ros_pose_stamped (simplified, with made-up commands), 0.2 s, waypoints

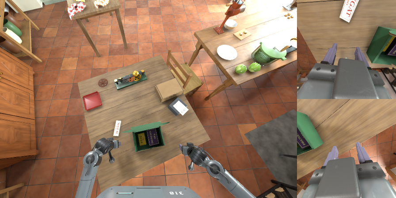R 181 -264 137, 21 0 -98, 1 -100 0, 60. L 192 246 122, 0 -1 -100, 16 -99 1, 59. Base. Head 0 69. Camera 216 0 986, 36 0 -93, 0 -100 0
right_pose: {position: {x: 0.1811, y: -0.2638, z: 0.1366}, orientation: {x: -0.994, y: -0.003, z: -0.106, w: 0.002}}
right_gripper: {position: 0.0597}
left_pose: {position: {x: 0.1918, y: 0.2457, z: 0.1221}, orientation: {x: 0.997, y: 0.083, z: 0.000, w: 0.004}}
left_gripper: {position: 0.0588}
base: {forward: 0.0000, left: 0.0000, turn_left: 0.000}
head: {pan: -0.001, tilt: 1.199}

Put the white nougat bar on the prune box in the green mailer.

right_pose: {position: {x: 0.1823, y: -0.2634, z: 0.1367}, orientation: {x: -0.994, y: -0.003, z: -0.107, w: 0.002}}
left_pose: {position: {x: 0.2365, y: 0.2681, z: 0.1064}, orientation: {x: 0.999, y: 0.036, z: 0.000, w: 0.002}}
base: {forward: 0.0000, left: -0.0001, turn_left: 0.000}
head: {pan: 0.002, tilt: 1.199}
